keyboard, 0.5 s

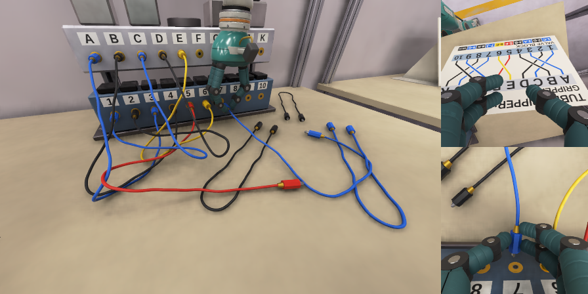R 18 141 379, -6 100 -3, -90 -6 -44, 7, tips 0 -12 144, 12 13 146, -12 13 146. L -480 -161 -97, -1 100 -2, -100 -1 -4, 27, tips 0 22 146, 12 -21 147, -12 -21 147. Base. Head -20 35. Camera 201, 0 58 81, 100 0 0

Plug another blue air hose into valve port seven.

R> a5 r3 w9 q2 x7
